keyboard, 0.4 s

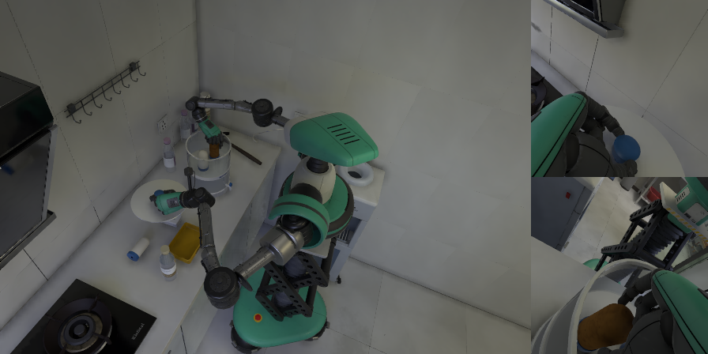R -134 1124 1255, 0 100 -1, 85 -1 -52, 37, tips 16 12 124, 15 83 126, 7 44 66, -10 42 58, -22 41 52. L -293 1020 829, -45 58 68, 83 1 55, 18, tips 15 -24 124, 15 -69 125, 6 -45 63, -10 -43 56, -22 -42 51. Base. Camera 1366, 8 73 68, 99 -11 0

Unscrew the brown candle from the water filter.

R> d1 r14 w1 e6 z2 thumb -1 0 0 index 0 -2 0 middle 0 -1 4 ring 0 -2 6 little 0 -1 4 L> x15
